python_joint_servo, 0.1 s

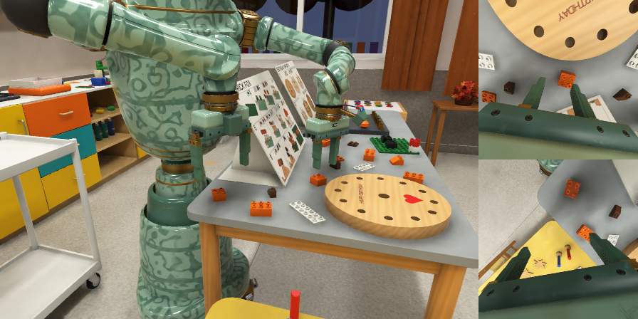R joints 108 39 -112 114 -117 85 -130, 446 -164 865, 0 0 -100, 0 100 0, 110. L joints 82 37 -90 101 -138 98 25, 484 158 800, 1 0 -100, -19 -98 0, 48. Torso joints 266. Base. Camera 924 -548 1110, -70 63 -35, 67 74 -1
right.servo_j([1.881, 0.685, -1.957, 1.997, -2.044, 1.490, -2.273])
right.gripper.move(0.110)
left.servo_j([1.427, 0.640, -1.574, 1.766, -2.404, 1.714, 0.430])
left.gripper.move(0.048)
torso.move(0.266)
base.move(0.000, 0.000, 0.000)

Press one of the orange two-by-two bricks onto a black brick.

right.servo_j([1.881, 0.684, -1.956, 1.998, -2.044, 1.490, -2.272])
left.servo_j([1.408, 0.589, -1.587, 1.735, -2.407, 1.699, 0.417])
